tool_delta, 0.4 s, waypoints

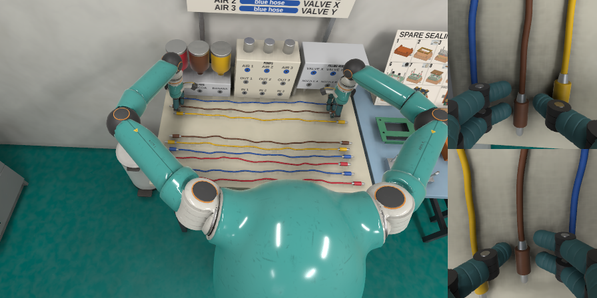R 470 935 739, 2 100 0, 4 0 100, 21, tips 0 -19 145, 12 18 146, -12 20 146. L -168 935 762, -2 100 2, -4 2 -100, 19, tips 0 18 145, 12 -18 146, -12 -18 147. Base. Camera 951, 2 86 51, 100 -2 0

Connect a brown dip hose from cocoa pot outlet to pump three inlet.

R500500506500500500482t500513495i500490497m500490497 L500500505500500500481t500486494i500512496m500512495 B500500500
